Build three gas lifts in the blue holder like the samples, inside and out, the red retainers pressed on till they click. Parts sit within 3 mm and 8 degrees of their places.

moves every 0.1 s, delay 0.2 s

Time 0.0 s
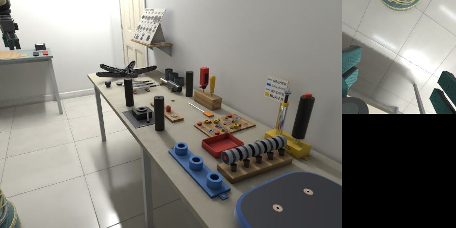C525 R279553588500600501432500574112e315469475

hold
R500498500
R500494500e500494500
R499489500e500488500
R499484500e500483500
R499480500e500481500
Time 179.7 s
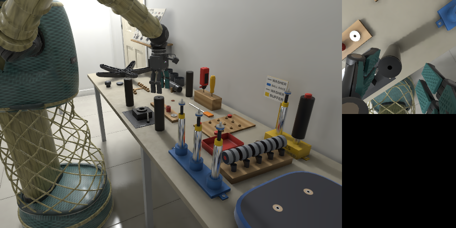C525 R487587509501600499458500409070e434476415

hold
hold
hold
R500511501
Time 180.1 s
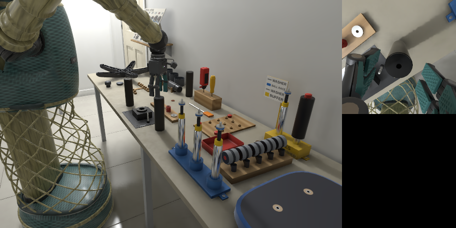C525 R486590511500600500458500409070e436478416

R499521501
R500525501
R500523501
R499517500
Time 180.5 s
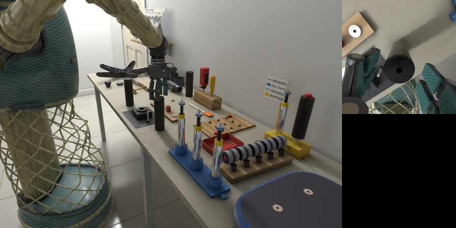C525 R486597512500600500458500409070e439481418

R500510500
R500505500
hold
hold
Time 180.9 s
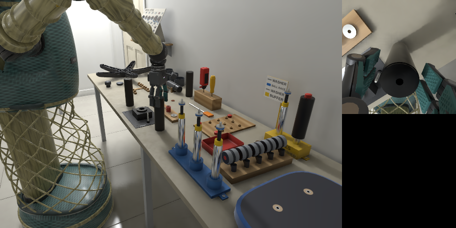C525 R486603512500600500458500409070e440483419

R499500501500500500460
R500500501500500500460
R500500500500500500460
R500500500500500500460
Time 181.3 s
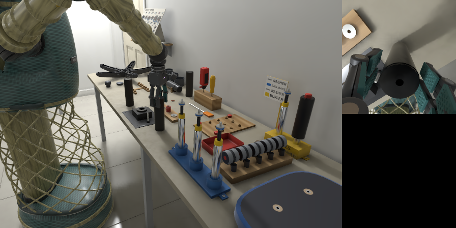C525 R486603512500600500458500409047e441483419

R500499500500500500490
R500499500500500500490
R500499500500500500490
hold
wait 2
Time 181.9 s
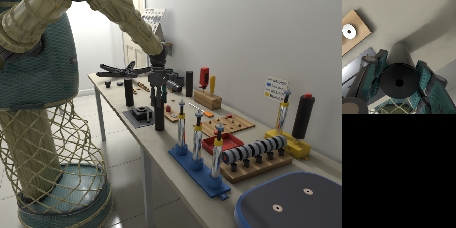C525 R486603511500600500458500409046e440483418

hold
R500485500
R501470498
R503459489
R506455479
R509455472e472490475
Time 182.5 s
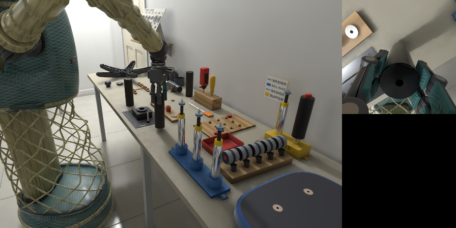C525 R487595510500600500458500409046e435479415

R509457468
R509459467
R510459468
R511459467
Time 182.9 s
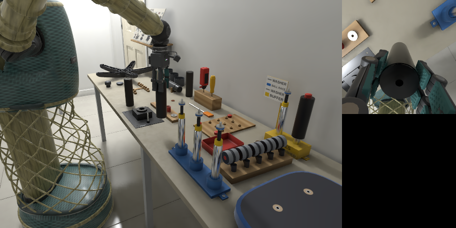C525 R490576497500600501458501409046e423475404

R510460467
R510460466
R510460466
R511461466e481500487
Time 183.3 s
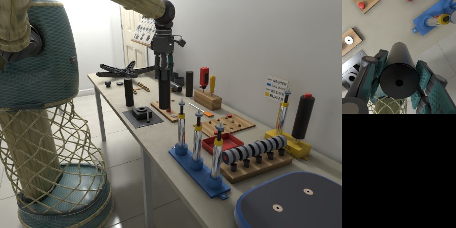C525 R494559482500600501458500409046e412472397

R511462465
R511465464
R510470467
R507483475
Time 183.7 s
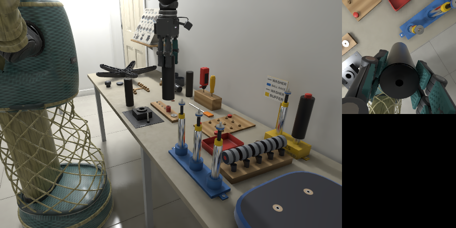C525 R499542466500600500458500409046e404472392

R505496484
R503501492
hold
hold
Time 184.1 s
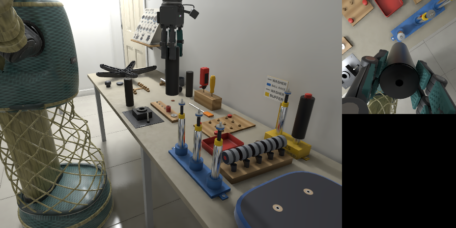C525 R502537456500600500458500409046e401473390

hold
hold
R509500499
R517501498
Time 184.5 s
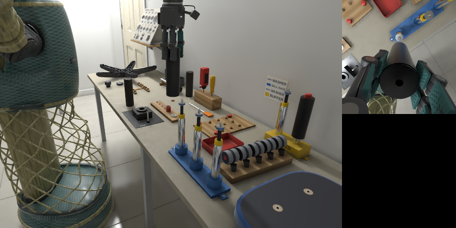C525 R502537456500600500458500409046e401473390

R520501499
R517501499500500500500
R509506499
R503513500
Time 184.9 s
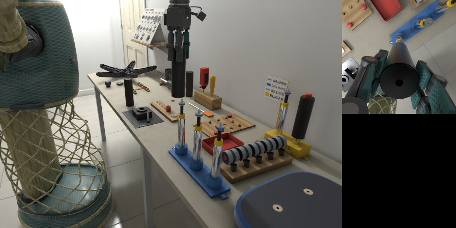C525 R509538455500600500458500409046e407473393

R500518501
R499522501
R499530501
R499536500
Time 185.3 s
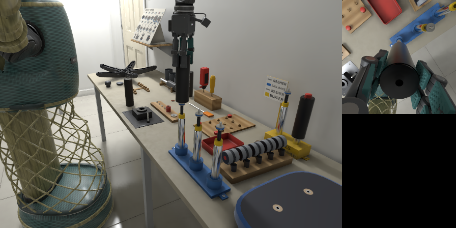C525 R511545455500600500458500409046e408476393

R499540500e507517495
R499540500
R499540501
R499538502
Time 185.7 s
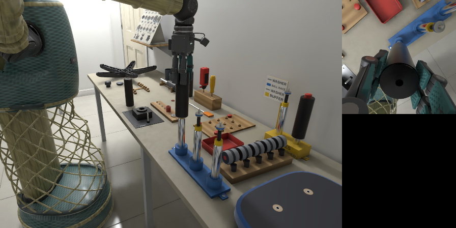C525 R511562455500600500458500409046e411482391

R499533501
R499528500
R500518501
R499510501
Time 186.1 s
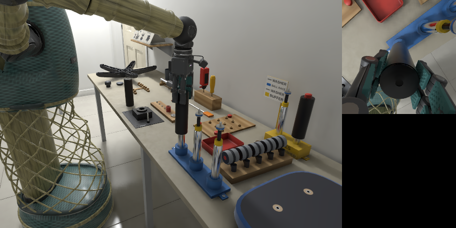C525 R511579455500600500458500409046e415487391

R499506501
R499506501
R500504500
hold
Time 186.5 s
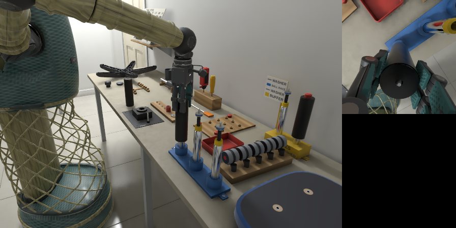C525 R511585455500600500458500409046e416489391

R499498501
hold
hold
hold
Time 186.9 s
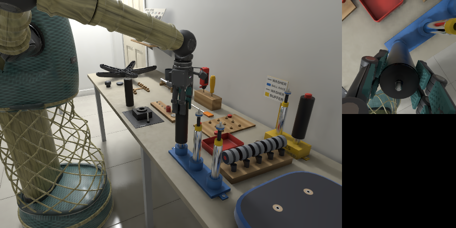C525 R511586455500600500458500409046e416489391

R500499500500500500524
hold
hold
hold
hold
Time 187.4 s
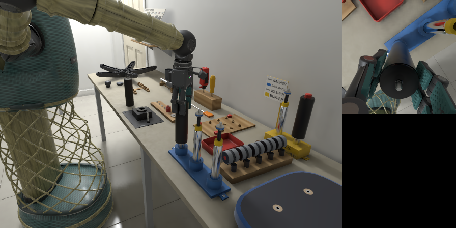C525 R511586455500600501458500409068e416489391

hold
hold
hold
R500484501
R499469502
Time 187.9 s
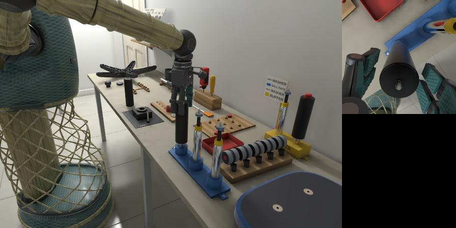C525 R511586455500600500458500409070e416489391

R495463508
R491467516500499500500
R485476530500496500500
R478485542500493500500e503490508
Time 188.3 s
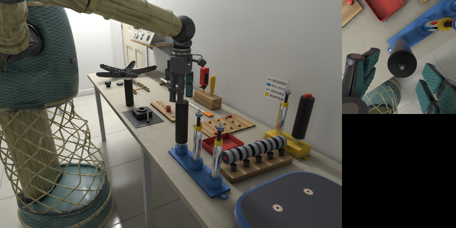C525 R508572458500600501459501409070e413483391

R474491548500491501500e507491510
R473494549500489501500e510490513
R473497549500487500500e511490515
R473499549500487500500e513491516
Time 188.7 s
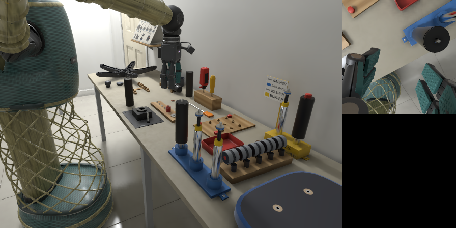C525 R498567478500600500471500404070e415478396

R473500549501487501500
R473501550501487501500
R473503550500487500500
R473505550500487500500
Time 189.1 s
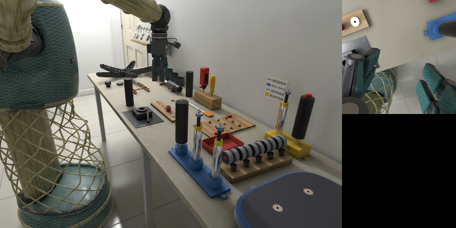C525 R486567500500600500491500400070e422474404

R473506549501487501500
R473506548501487501500
R474506548501487500500e523497532
R474508549501487500500
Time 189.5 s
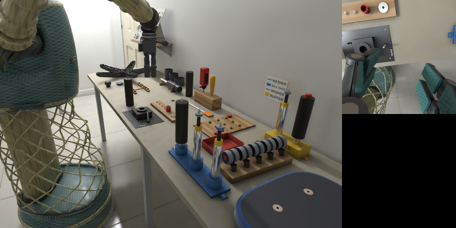C525 R474569521500600500511500401070e431469417

R474509549501487500500
R473508548501487500500
R473508548501487500500
R474508549500487500500
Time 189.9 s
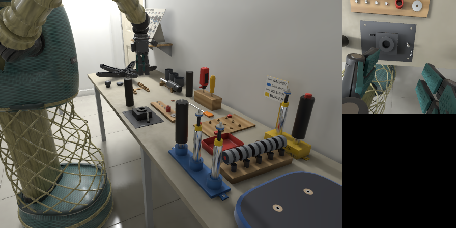C525 R462573543500600500531500405070e441467434

R474509549500487501500
R474509549501487501500e520505547
R474509548501488500500e518506547
R474509547501488500500
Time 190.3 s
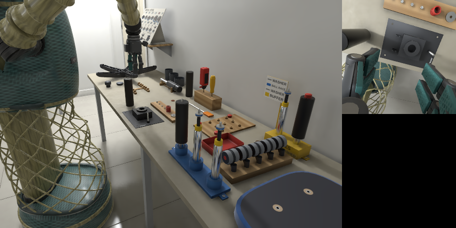C525 R450577565500600499549500413070e451467456

R475510548501490500500
R476512545501493500500
R481516534501496500500
R489518520
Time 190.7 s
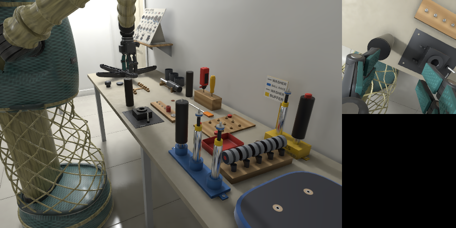C525 R439582585500600500562500422070e456469480

R496512509
R499503502500500500500
hold
hold
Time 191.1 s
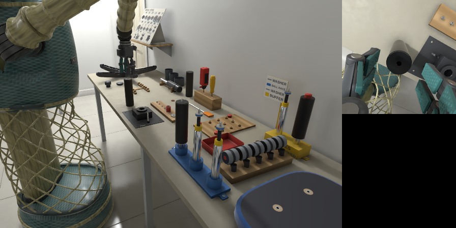C525 R436587591500600500563500422070e458471488

R500513500
R500526500
R500531501
R500529500
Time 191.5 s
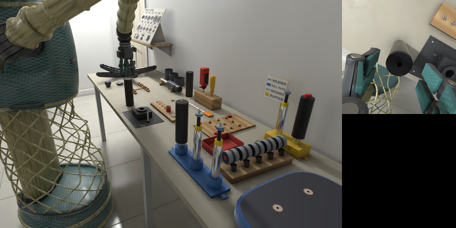C525 R436592591500600500563500422070e460473490

R499522500
R500515500
R500507500
hold
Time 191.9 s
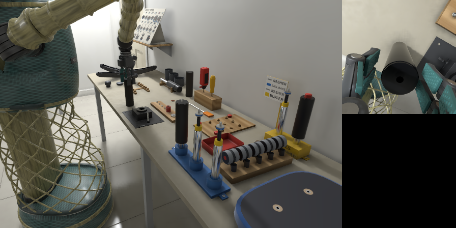C525 R436603591500600500563500422070e462479494

hold
R500500500500500500460
R500500500500500500460
R500500500500500500460
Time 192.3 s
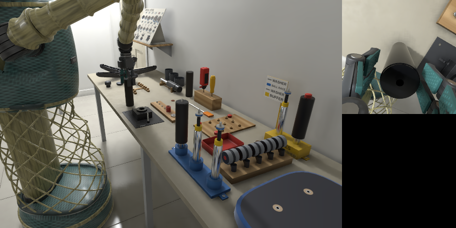C525 R436603591500600500563500422068e462479494

R500500500500500500460
R500500500500500500490
R500500500500500500490
R500500500500500500490
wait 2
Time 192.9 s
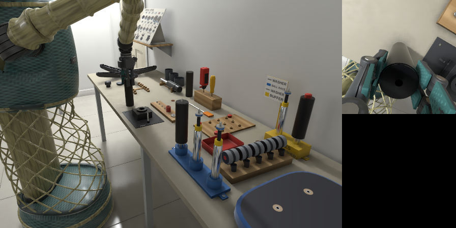C525 R436603591500600500563500422047e462479494

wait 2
R500485500
R501469498
R504457491
R507452484
R511450479500499500500
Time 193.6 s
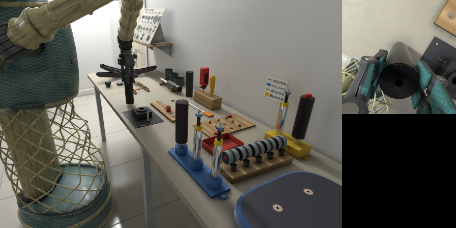C525 R436595590500600500563500422047e459473488

R513452477
R513453476500499500500
R513454475500499500500e485489457
R514456472500499500500e484491457
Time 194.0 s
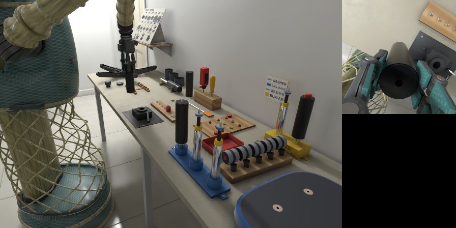C525 R441574581500600500564500423047e452464469

R515458470500499500500
R516460469500499500500
R517462467500499500500
R519465464499499500500
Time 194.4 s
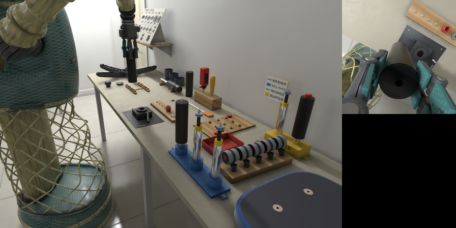C525 R447555568500600501565500424047e444460450

R520468461499499500500
R521472459500498500500
R522476457
R523479456e482512461
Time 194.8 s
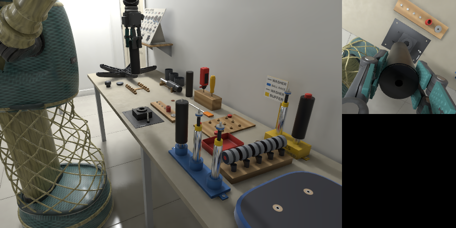C525 R456540551500600500566500425047e435460432

R523482455499499500500
R524487454
R524490454500499500500
R524493453500499500500
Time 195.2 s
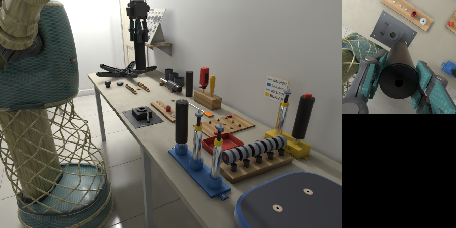C525 R465532531500600500568500427047e427466415

R524497452
R525498453500499500500
R525499453499498500500e486519475
R525500452
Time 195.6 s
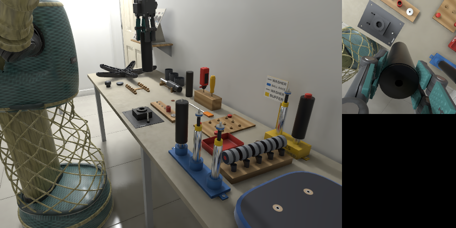C525 R476530510500600501569501427047e418473402

R524500452500499500500
R524499453500499499500
R524499453
R524500453499499500500
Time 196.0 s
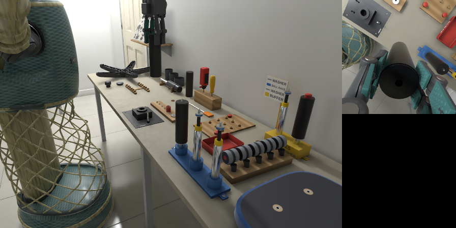C525 R487530489499600501570501429047e412480393

R525501453
R525501453500499499500e492514488
R524501452500498499500e493514489
R524501452e495511492
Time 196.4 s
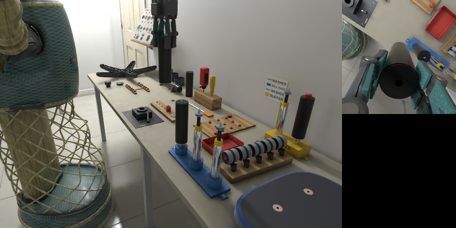C525 R497530468500600501571501430047e407486387

R524502453499499500500
R524503454
R524503453
R524503453499499499500
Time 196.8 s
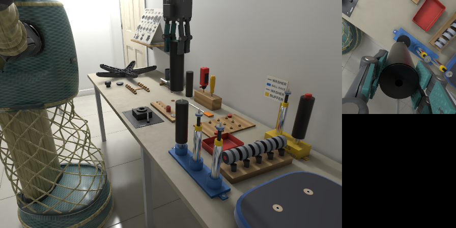C525 R508532447499600501573501431047e406490384

R523505456
R518509467
R512511478
R506506490
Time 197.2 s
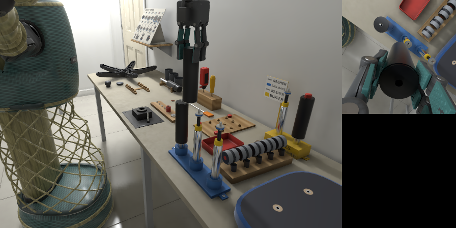C525 R518534427500600501573501432047e406493383

hold
hold
hold
hold
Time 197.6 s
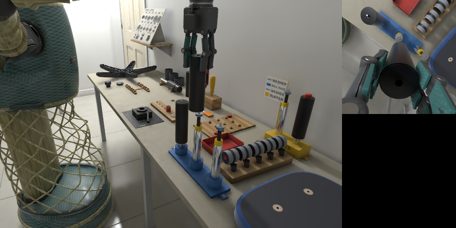C525 R520537422500600500573500432047e407493383

hold
R503499509
R507500517
R509500519500500501500
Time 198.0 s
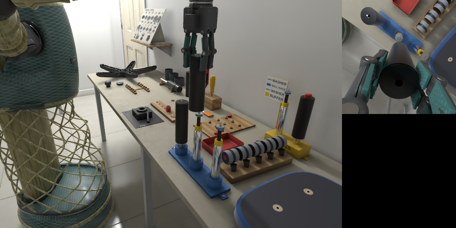C525 R520537423500600500573500432047e407493384

R507501516
R504507510e507505503
R501513504
R499518500500500500500
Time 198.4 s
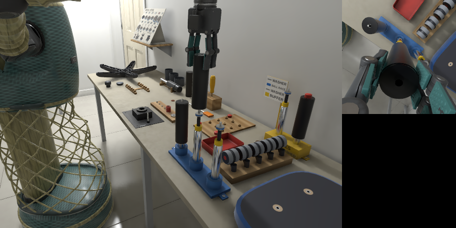C525 R524539430499600500573501432047e412493387

R499522500
R499529501
R499536502
R499540501
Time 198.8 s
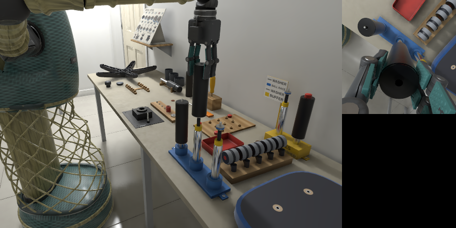C525 R524549430499600500573501432047e412497385

R499540500
R499539501
R499537502
R499533501
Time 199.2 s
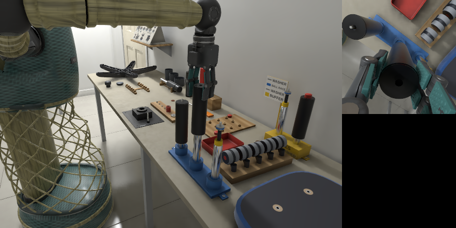C525 R524567430499600500573501432047e413503384

R499527500
R499518500e502510499
R499510501
R500507501
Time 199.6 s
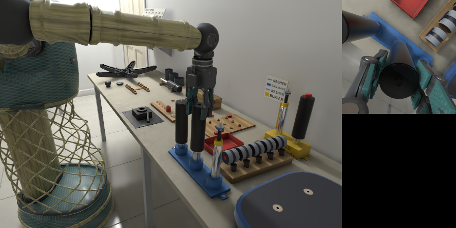C525 R524582430499600500573501432047e414508384

R500506501
hold
R499499501
hold
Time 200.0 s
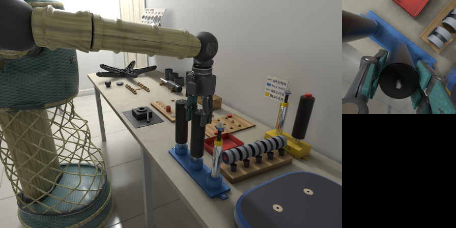C525 R524586430499600500573501432047e415509384

hold
hold
hold
R500497501
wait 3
R499499501500500500523
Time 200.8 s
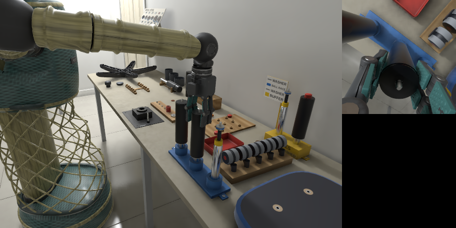C525 R524586430499600500573501432047e415509384

hold
hold
hold
hold
hold
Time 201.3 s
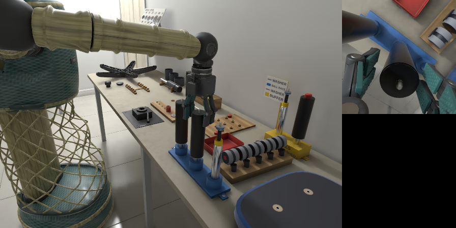C525 R524586430499600500573501432070e414509384

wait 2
R500484501
R500468502
R500462510
R500465520
